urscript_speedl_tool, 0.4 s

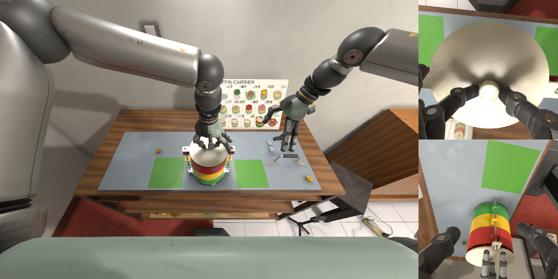R 243 414 374, -37 93 -4, 25 6 -97, 69, tips 0 -44 145, 23 103 129, 0 42 147, -23 102 129. L -2 461 327, 0 100 1, -100 0 -1, 20, tips 0 21 145, 23 -79 145, 0 -17 146, -23 -88 141. Base. Head 0 52. Camera 698, 0 79 61, 100 0 0

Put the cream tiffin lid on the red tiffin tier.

speedl(in_tool([-0.001, 0.001, -0.001, 0.00, 0.00, 0.00]), a=5) # right
rq_move(115) # right
set_thumb([0.000, 0.000, 0.000]) # right
set_index([0.000, 0.000, 0.000]) # right
set_middle([0.000, 0.000, 0.000]) # right
set_ring([0.000, 0.000, 0.000]) # right
speedl(in_tool([0.000, 0.000, 0.025, 0.00, 0.00, 0.01]), a=5) # left
rq_move(244) # left
set_thumb([0.000, 0.000, 0.000]) # left
set_index([0.000, 0.000, 0.000]) # left
set_middle([0.000, 0.000, 0.000]) # left
set_ring([0.000, 0.000, 0.000]) # left
set_base([0.000, 0.000, 0.000])
set_head([0.00, 0.00])
